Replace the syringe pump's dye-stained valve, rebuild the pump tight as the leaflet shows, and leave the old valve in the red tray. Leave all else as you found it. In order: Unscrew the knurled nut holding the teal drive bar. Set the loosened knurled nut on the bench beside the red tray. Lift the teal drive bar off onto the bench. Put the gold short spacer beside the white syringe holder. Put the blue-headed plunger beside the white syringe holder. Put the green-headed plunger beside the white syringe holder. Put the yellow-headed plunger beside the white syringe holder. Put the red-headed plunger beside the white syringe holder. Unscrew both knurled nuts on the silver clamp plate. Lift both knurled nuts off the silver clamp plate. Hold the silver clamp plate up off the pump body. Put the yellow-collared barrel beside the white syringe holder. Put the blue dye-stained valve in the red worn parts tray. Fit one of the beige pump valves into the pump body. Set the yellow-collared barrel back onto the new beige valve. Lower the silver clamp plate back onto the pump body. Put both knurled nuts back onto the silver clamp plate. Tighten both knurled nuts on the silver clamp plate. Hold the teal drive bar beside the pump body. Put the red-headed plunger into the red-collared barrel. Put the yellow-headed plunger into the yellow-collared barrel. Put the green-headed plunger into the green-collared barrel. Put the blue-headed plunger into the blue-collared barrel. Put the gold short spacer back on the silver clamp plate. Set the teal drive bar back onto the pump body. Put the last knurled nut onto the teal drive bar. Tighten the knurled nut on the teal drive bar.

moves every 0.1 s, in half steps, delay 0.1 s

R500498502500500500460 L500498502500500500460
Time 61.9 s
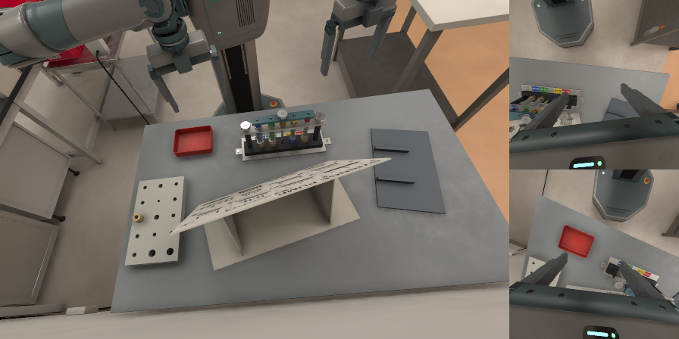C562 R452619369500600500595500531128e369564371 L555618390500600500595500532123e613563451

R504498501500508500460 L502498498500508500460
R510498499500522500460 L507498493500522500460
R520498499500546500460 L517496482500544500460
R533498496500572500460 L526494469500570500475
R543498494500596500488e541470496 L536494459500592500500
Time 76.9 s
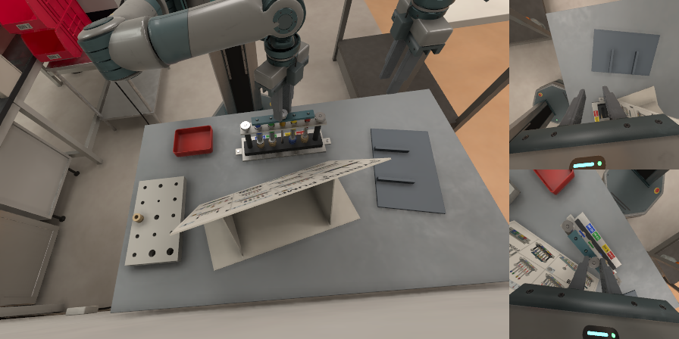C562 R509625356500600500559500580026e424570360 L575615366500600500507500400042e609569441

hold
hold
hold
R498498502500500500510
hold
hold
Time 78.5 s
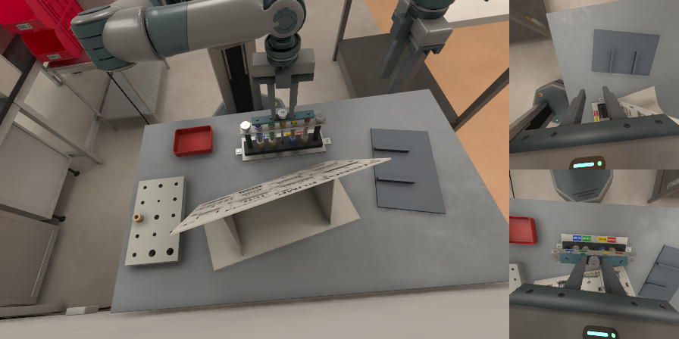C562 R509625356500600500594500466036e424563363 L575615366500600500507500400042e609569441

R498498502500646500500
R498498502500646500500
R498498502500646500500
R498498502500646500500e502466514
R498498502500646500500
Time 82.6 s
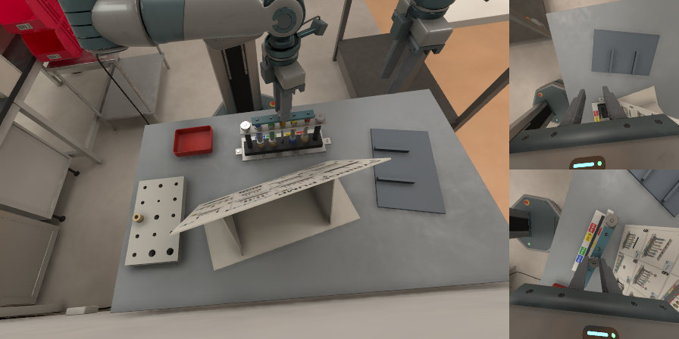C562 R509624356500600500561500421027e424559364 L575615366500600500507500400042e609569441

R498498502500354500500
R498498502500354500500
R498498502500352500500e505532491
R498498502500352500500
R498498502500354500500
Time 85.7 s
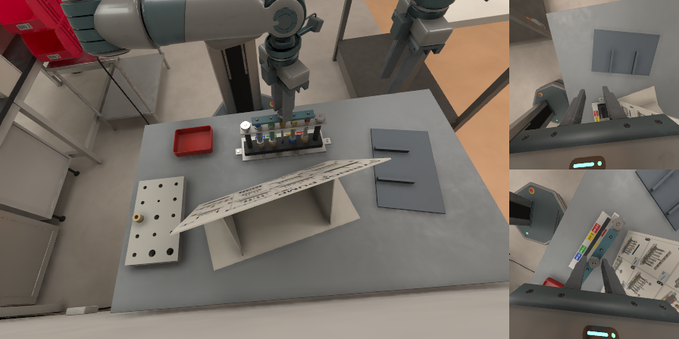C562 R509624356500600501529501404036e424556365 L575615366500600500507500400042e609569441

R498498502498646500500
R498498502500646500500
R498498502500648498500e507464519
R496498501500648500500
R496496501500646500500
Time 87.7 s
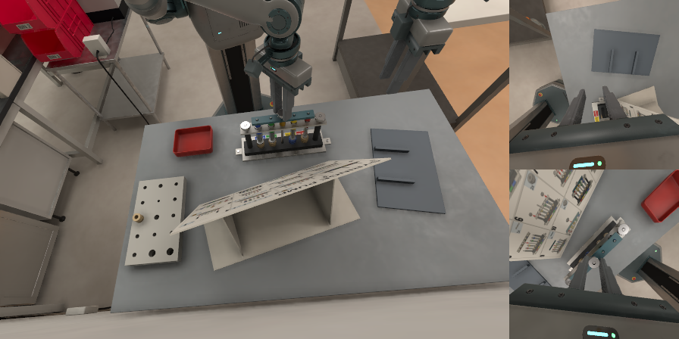C562 R509624356500600500431500572026e429534379 L575615366500600500507500400042e609569441

R498498502498390500500
R498498502500366500500e489544466
R497498504500358498500
R497498504500354498500
R497498504500354498500
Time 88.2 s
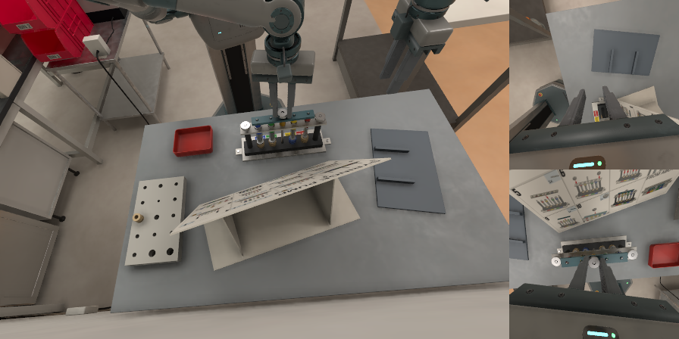C562 R509624356500600500401500486026e426541373 L575615366500600500507500400042e609569441

R497498504500354500500
R497498504500354500500
R497498504500354500500e495546477
R497498504500354500500
R498498502500354500500
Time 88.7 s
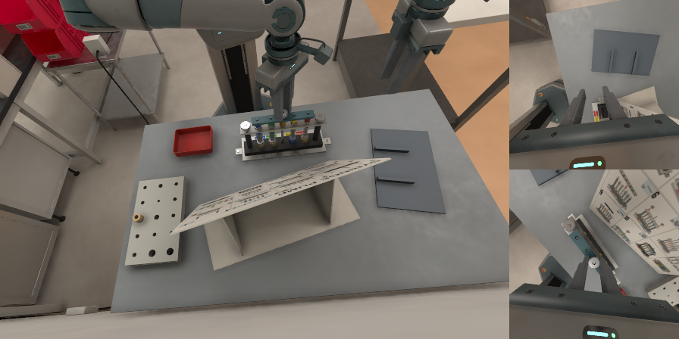C562 R509624356500600500462500407026e424551368 L575615366500600500507500400042e609569441

R496498501500354500500
R496498501500354500500e500540482
R496498501500354500500
R496498501500354500500
R496496501500354500500
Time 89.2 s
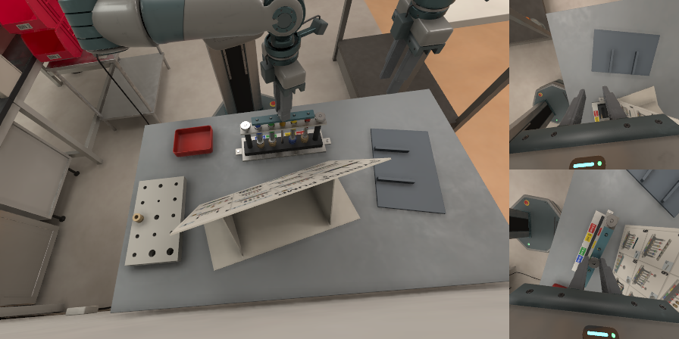C562 R509624356500600500561500421026e423558364 L576615366499600500507500400042e609569441

R496496501500354500500e504532488
R496496501500354500500
R498496502500354500500
R498496502500352500500
R498496502500352500500
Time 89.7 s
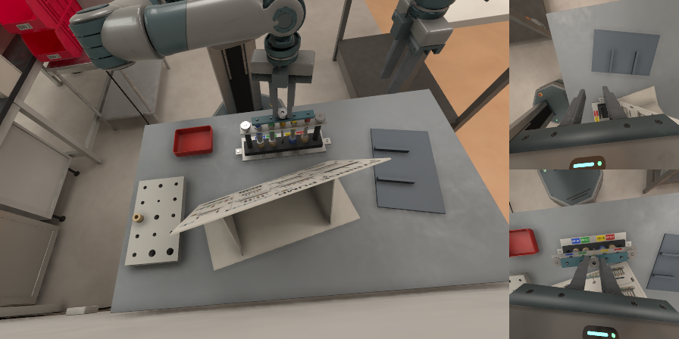C562 R509624357500600500599500513026e424565362 L575615366500600500507500400042e609569441

R498498502500354500500e507528493
R498500502500354500500
R498496502498378500500
R498492502498422500500
R498488502
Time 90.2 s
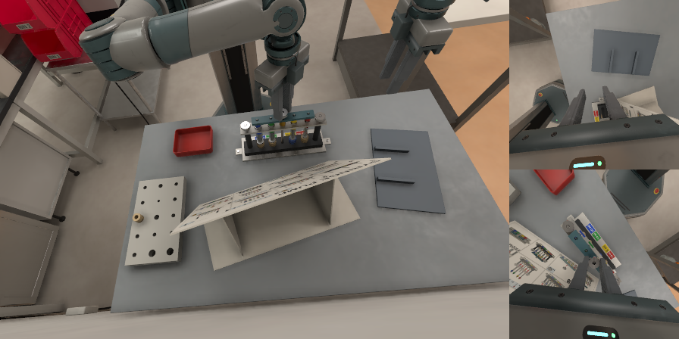C562 R509623356500600500557500582026e424570361 L575615366500600500507500400042e609569441

R498490502500488500500
hold
hold
hold
R498482502
R496466501500502500500
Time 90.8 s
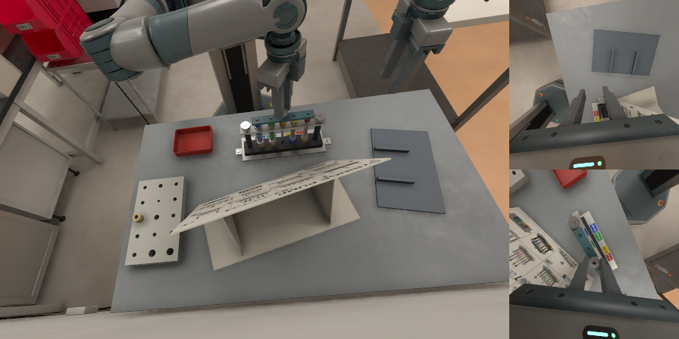C562 R509622356500600500555500584026e425569361 L575615366500600500507500400042e609569441

R488448498500514500500
R476444497500532500500 L494498501
R459460490500554500500 L480496499
R443482488500576500500e449480501 L460496496
R430506482500596500500e432488499 L428494492
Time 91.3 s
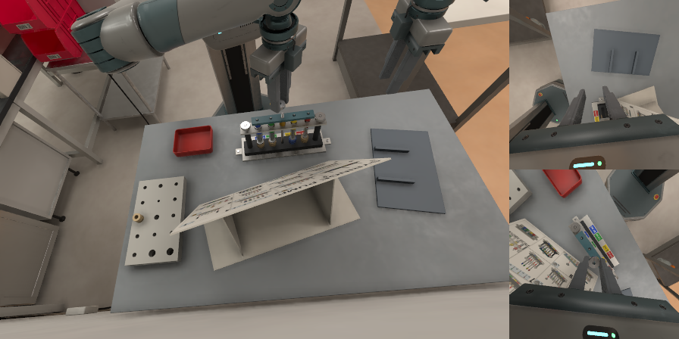C562 R505614355500600500570500571026e420564362 L574615366499600500507500400042e609568440

R420520479500610500500e424496498 L401492486
R416526478500618500500e417502499 L377492483
R412530478500622500500e417504501 L365490481500502500500
R412534480500624500500e417502505 L359490483
R414538480500624500500 L357490482
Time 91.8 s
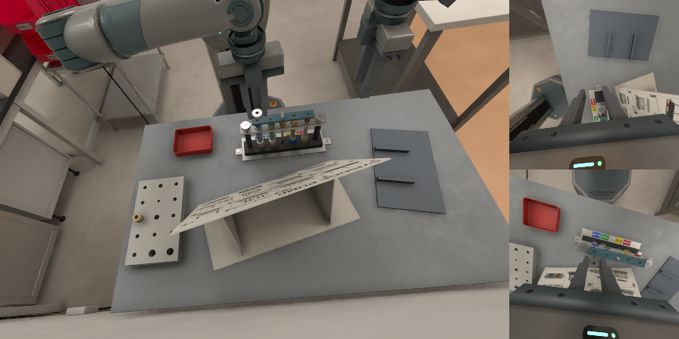C562 R487620350500600500600500490026e403563362 L550613362500600500507500400042e598565429

R414552480500624500500 L359490483500500500500
R416568478500624500500 L359490483e410482433
R418590481502618500500 L359492483e406480436
R424604481500612500500 L363494483e405484440
R428614484500606500500 L383510486e418498448
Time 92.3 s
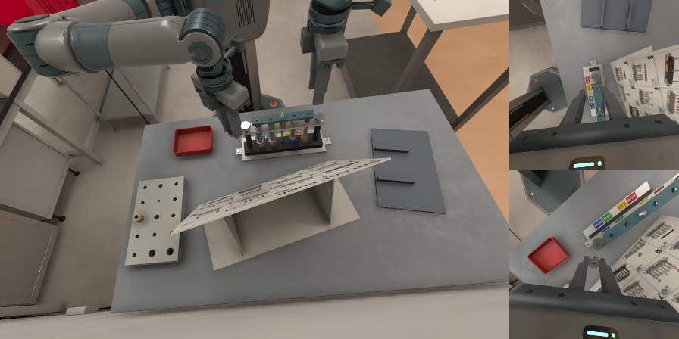C562 R470635346500600500557500418026e387568363 L521612358500600500507500400042e580561416

R433618485500598500500 L409526489e439512459
R447616489500578500500 L444538494e464520471
R465608493500556500500 L472540498
R480586497 L490530501
R492562501500514500500 L499518504
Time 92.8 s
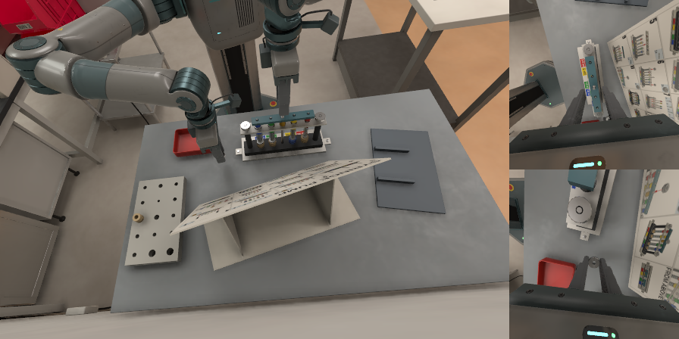C562 R460657343500600501510501401026e378578363 L508618356500600500507500400042e572563411

R498536502
R500518502 L501502504
hold
R502502502498500500500
hold
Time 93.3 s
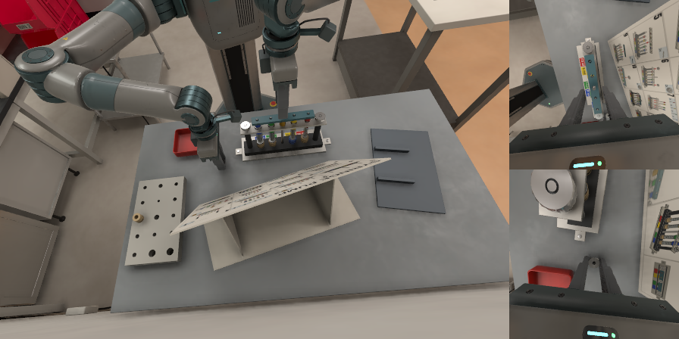C562 R459663343500600500507500400026e377581363 L508619356500600500507500400042e573564411

hold
hold
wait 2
L504498503
hold
hold
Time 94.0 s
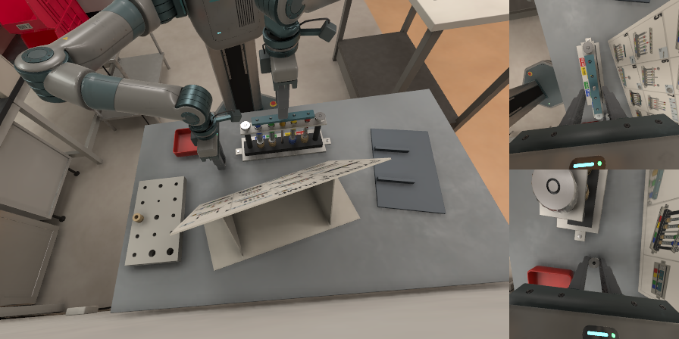C562 R459663343500600500507500400026e377581363 L508620356500600500507500400042e573564411

L504500503
hold
hold
L502498502
R502500502500500500518
L502502502
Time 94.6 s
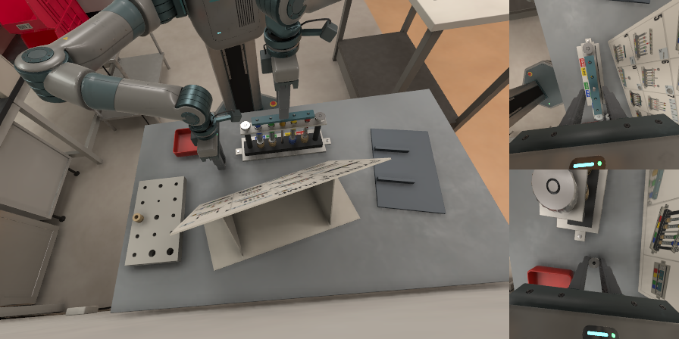C562 R459663343500600500507500400044e377581363 L509620356500600500507500400042e573564411

L502508502
L501520504
L501530504
R500484502 L501538504
R499470504 L500540502
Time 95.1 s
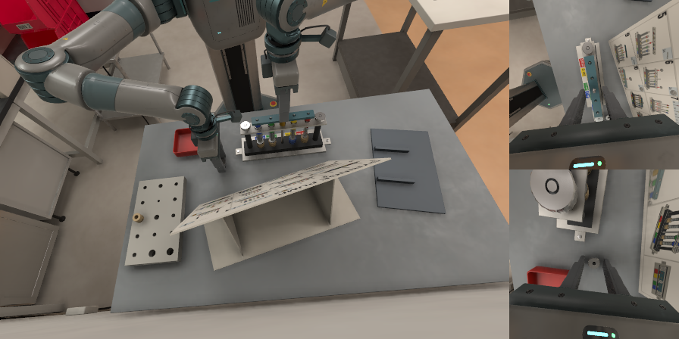C562 R459663343500600500507500400044e377581363 L509625356500600500507500400042e574567410

R493450509 L500530502
R481438518e480468513 L500518502
R457446534e459470523
R436464552 L501502504500500500460
R423486560 L499500504500500500460
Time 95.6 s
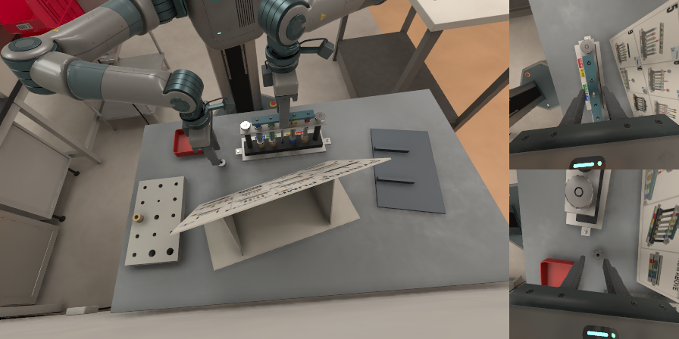C562 R452653349501600500507500400044e370576366 L509629356500600500507500400023e574569410

R425496558 L500498502500500500467
R439500548 L500498502
R457502534
R475500523
hold
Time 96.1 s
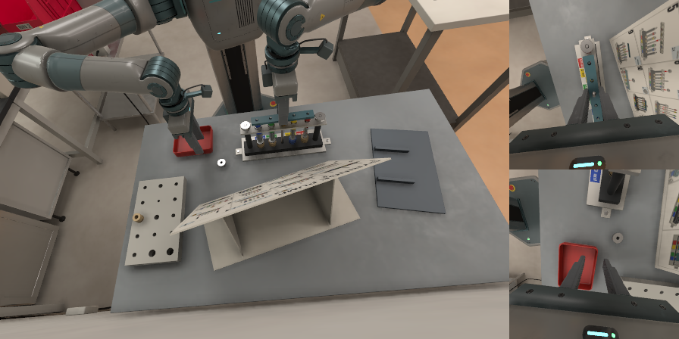C562 R441654356501600500507500400044e358577372 L509629356500600500507500400023e574570410

R495498507
hold
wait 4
R504498503
R506498503
hold
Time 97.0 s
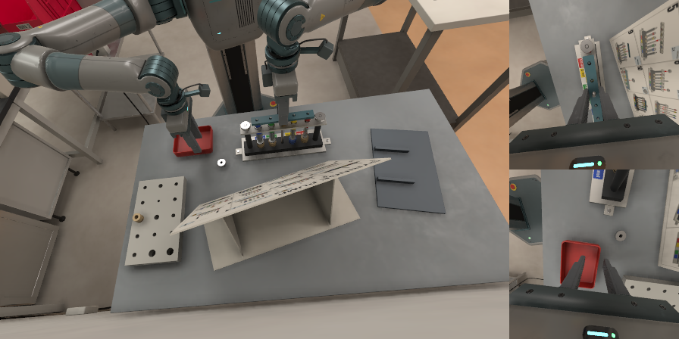C562 R441654357500600500507500400044e358577373 L509629356500600500507500400023e574570410

hold
hold
L502488502
R504496503500500500492 L502476502e494484501
R514486504 L502458502
R530474504 L503444505
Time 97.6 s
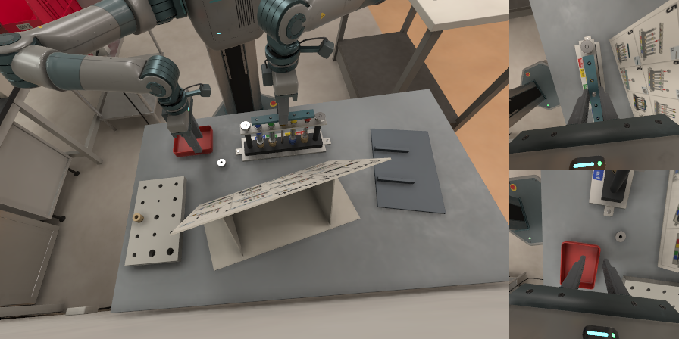C562 R441654357500600500507500400036e358577372 L509627356500600500507500400023e574567410

R554452503 L513436510
R577434501e574458474 L526436516
R595420501e595444473 L552458529
R605412502 L577486543
R609410503 L597514556
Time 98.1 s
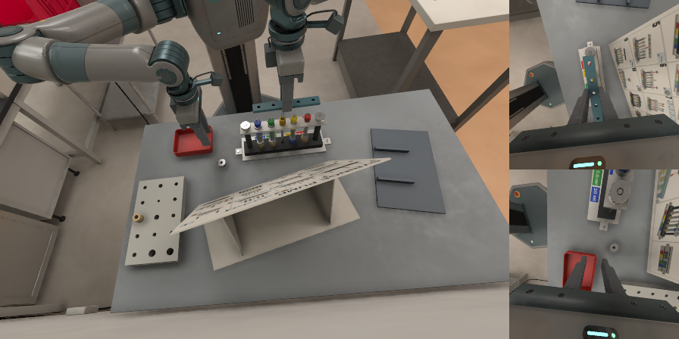C562 R454642357500600500507500400036e373568368 L514616359500600500506500400023e579563415

R613410503 L607532561e596524562
R617416504 L607550561
R621426505 L603564559
R627436503e628460494 L596580554
R629444502e633466498 L590590551
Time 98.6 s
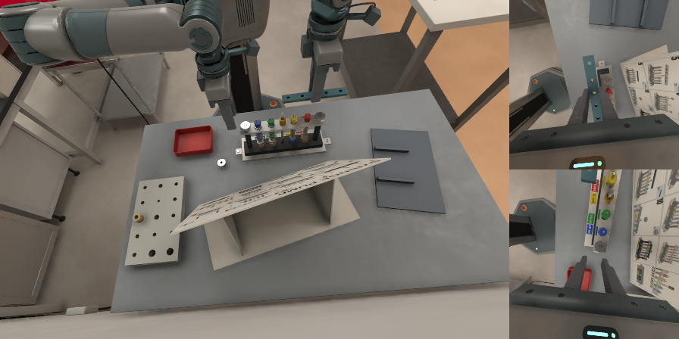C562 R481624357500600500506500400036e396558365 L537627371500600500506500400023e599570428

R631450502e633470504 L582596548
R627458503 L575602545
R609478503 L571606542
R585504502 L564608537
R552540501 L550602529e535558539
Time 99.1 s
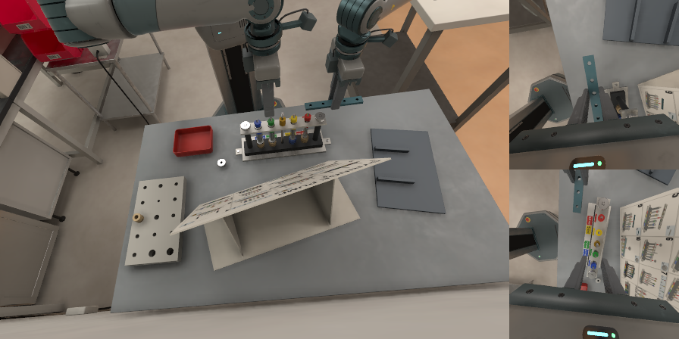C562 R504617357500600501507501400036e421553366 L552646379500600500507500400023e613584441

R526566500 L531594521e523550525
R508568499 L514574512e511536512
R500554502 L503554506
R498536502 L500532502
R497518504 L499516504
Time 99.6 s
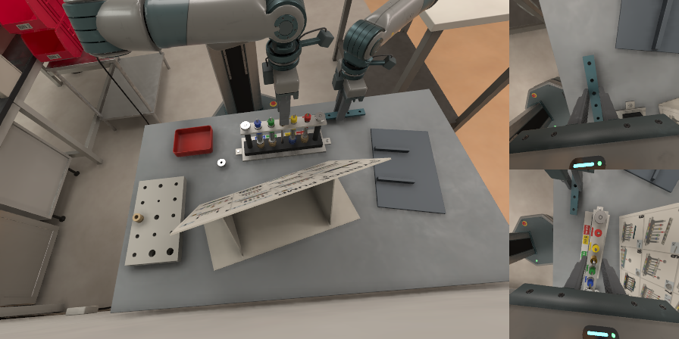C562 R509629356500600500507500400036e424560364 L558664382500600500506500400023e616591444

R498508502 L500506502
R498502502
hold
hold
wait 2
R496498501 L494498501
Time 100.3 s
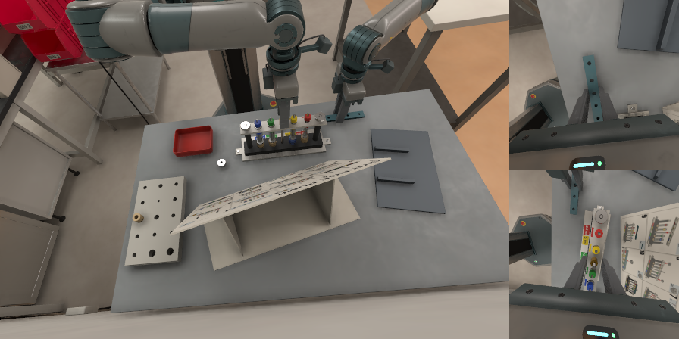C562 R509631357500600500507500400036e424560364 L558665382500600500507500400023e616592444

R494498501
hold
L496498499
hold
hold
hold
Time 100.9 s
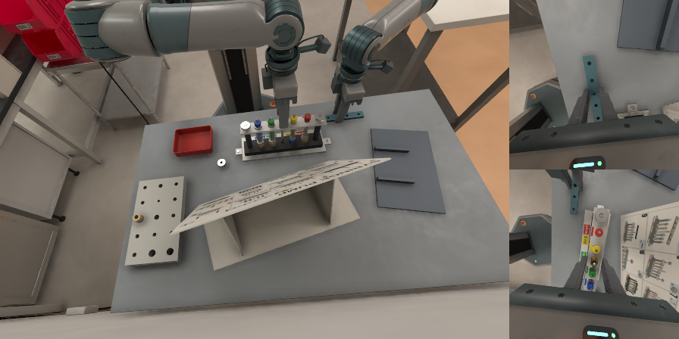C562 R509631356500600500507500400036e424560364 L557665382500600500507500400023e616592444

R498504502
R498508502
hold
hold
hold
R498500502500500500464
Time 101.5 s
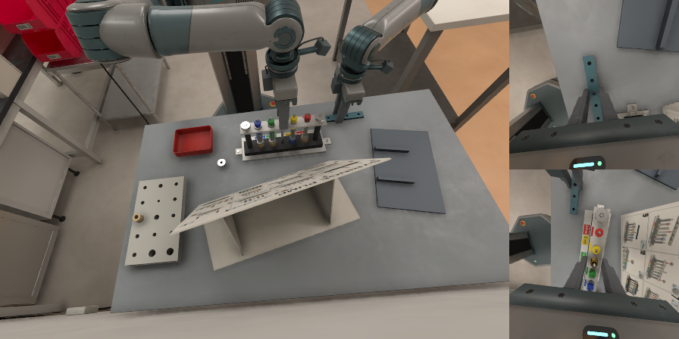C562 R509632356500600500507500400036e424561363 L557665382500600500507500400023e616592444

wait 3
L498498502
hold
hold
R498480502 L498498502500500500519
R498458502
R498428502
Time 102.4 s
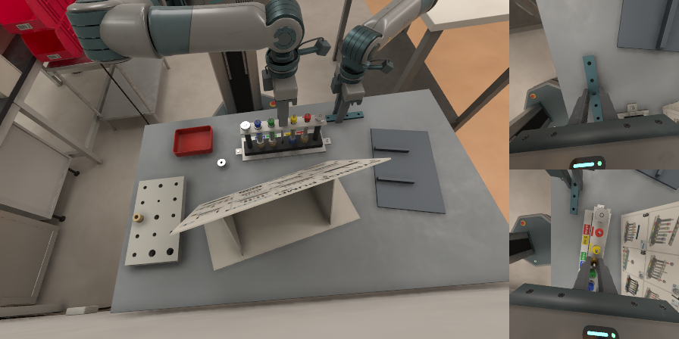C562 R509630356500600500507500400016e424560364 L557665382500600500507500400042e616592444

R496412501e504456517 L498496502
R486412498 L498480502
R473424490 L502464502
R447460476 L516450502
R422494465 L538446503
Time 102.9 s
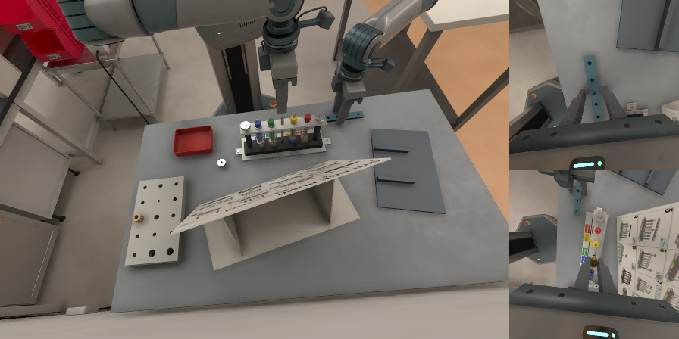C562 R505614355500600500507500400016e421552367 L558661382500600500506500400042e616589444

R399522456 L572464506
R388538450 L602488508
R382546447e399536488 L618510510
R382548447e400536492 L617522512
R380548445 L594522509
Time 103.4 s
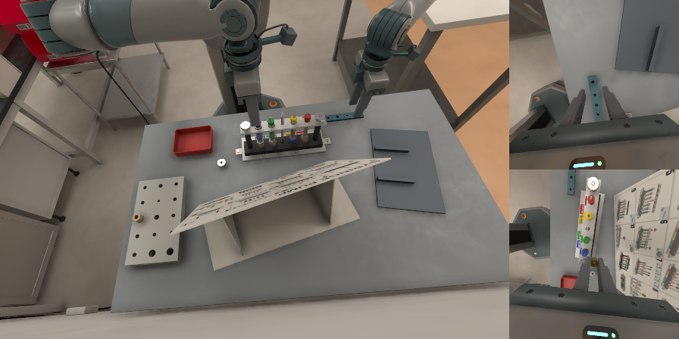C562 R484622345500600500507500400016e400558364 L577658384499600500507500400042e622590456

R380548447 L568518507
R378548447 L538512505
R378548447 L520506503
R380548445
R380548447500500502500e421538515
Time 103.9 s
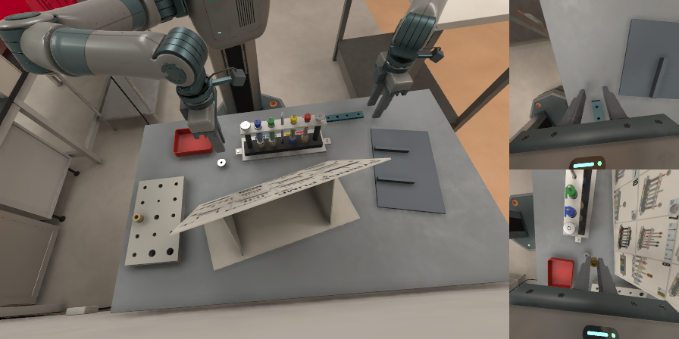C562 R459632333501600500507500400016e380567365 L587661384500600500506500400042e624592461

R380548445e425536518
R380548447e427538520
R382550447e435536519
R388554450
R409562459
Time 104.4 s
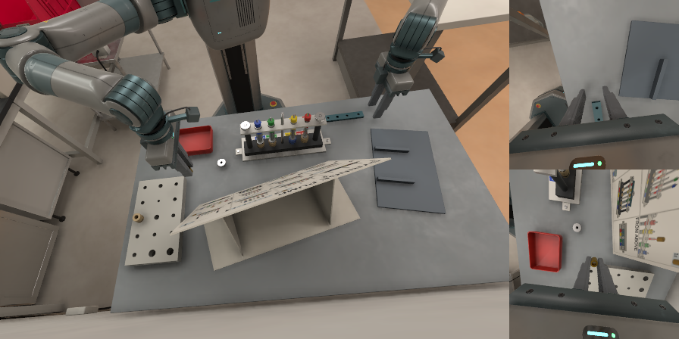C562 R437642323500600501507501400016e364575370 L587661384500600500507500400042e624592461

R435570473
R464566485
R485552494
R496532499
R500518502
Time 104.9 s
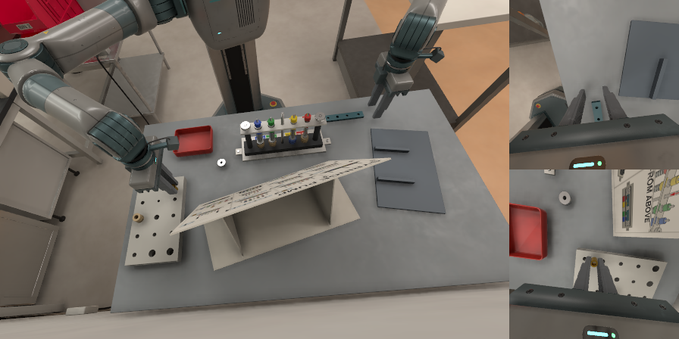C562 R426655318500600500507500400016e360581371 L587661384500600500507500400042e624592461

hold
L500498502
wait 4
L502498502
hold
hold
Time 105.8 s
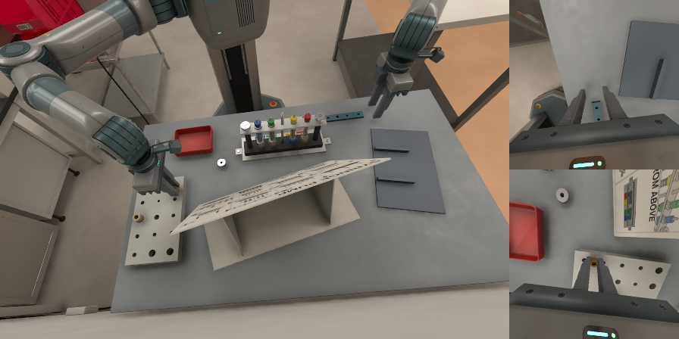C562 R426656318500600500507500400016e360582371 L587661384500600500506500400042e624592461

hold
hold
R500500502500500500520
hold
hold
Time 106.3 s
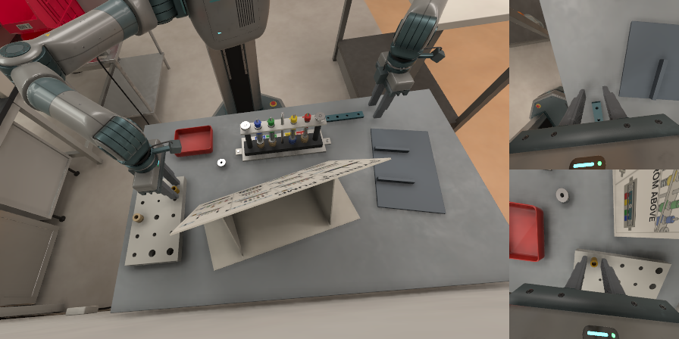C562 R427656318500600500507500400036e360582370 L587661384500600500507500400042e624592461

hold
R500488502
R500474502
R505450505
R516428512500500500497
R537418525500500500497
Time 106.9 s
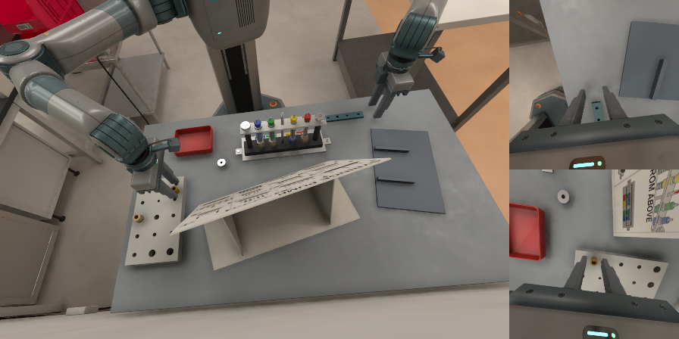C562 R427652318500600500507500400035e360579371 L587661384500600500507500400042e624592461

R565424541e538454491
R589436555
R603444561
R610450566
R610452568
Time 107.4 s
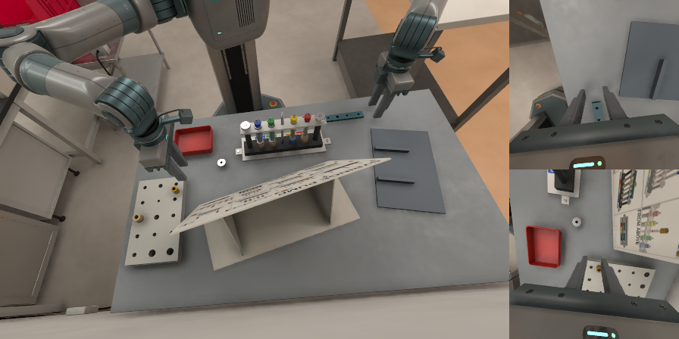C562 R442638327500600500507500400033e369571368 L587661384500600500507500400042e624592461

R610452568
R610450568e583458485
R612450568
R610452568
R610452568
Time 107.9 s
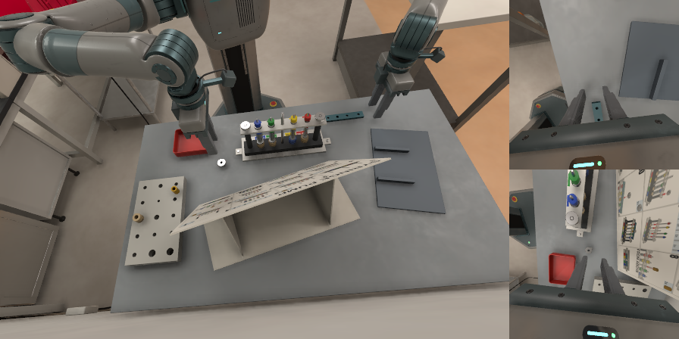C562 R466628341499600500507500400033e386562365 L587661384500600500507500400042e624592461

R608454565
R602460563
R589476555e583474501
R567504544
R543536526
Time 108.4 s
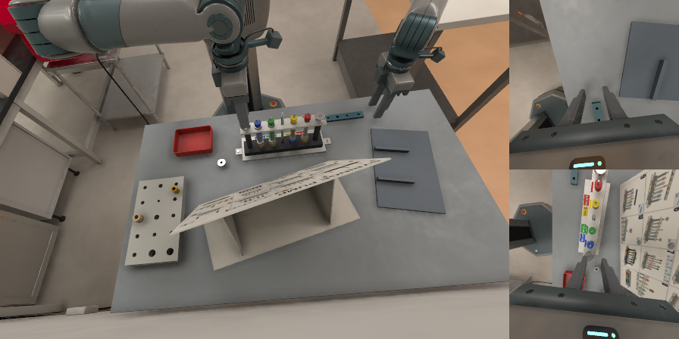C562 R488621354499600500507500400033e404556365 L587661384500600500507500400042e624592461

R520554515
R505554507
R499540504
R497524504
hold
